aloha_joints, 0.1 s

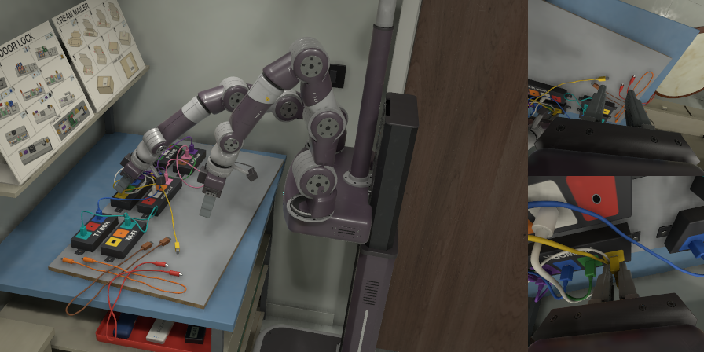R joints -26 71 -6 63 -37 26 60, 674 41 78, 56 -3 -83, 8 100 2, 15. L joints 17 -3 10 139 8 21 -19, 330 262 203, 24 2 -97, -9 100 0, 36. Torso joints 749. Base. Camera -19 1512 1074, 14 -85 -51, -98 -19 6
[0.303, -0.048, 0.178, 2.418, 0.146, 0.360, -0.340, 0.38, -0.447, 1.233, -0.099, 1.095, -0.642, 0.458, 1.052, 0.16, 0.749, 0.000, 0.000, 0.000]

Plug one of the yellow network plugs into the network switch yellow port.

[0.303, -0.049, 0.174, 2.415, 0.143, 0.368, -0.336, 0.38, -0.448, 1.247, -0.098, 1.087, -0.608, 0.476, 1.017, 0.05, 0.748, 0.000, 0.000, 0.000]
